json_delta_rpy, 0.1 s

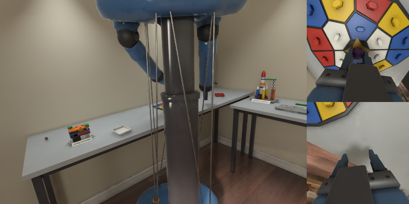R 525 -394 66, 0 0 -100, 96 -27 0, 66. L 563 -129 48, 0 -1 -100, -95 -30 0, 33. Base. Camera -838 179 445, 96 -7 -26, -10 -99 -8

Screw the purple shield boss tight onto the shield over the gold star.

{"left": {"position": {"x": 0.3, "y": 0.3, "z": -0.1}, "rotation": {"roll": 0.1, "pitch": -0.2, "yaw": -11.8}, "grip": 0.00}}
